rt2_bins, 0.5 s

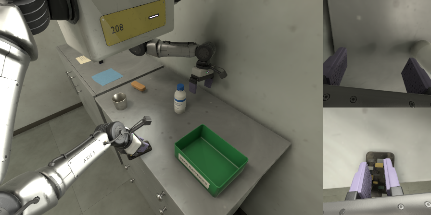R 137 -97 29, 3 54 -84, 100 -8 -1, 24. L 116 299 80, 8 -16 -98, -15 -98 15, 94. Base. Camera 497 -292 591, -55 48 -68, 69 72 -5

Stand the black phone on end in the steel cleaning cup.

0 124 118 145 165 165 92 157 128 128 128 128 128 128 0 128 128 128
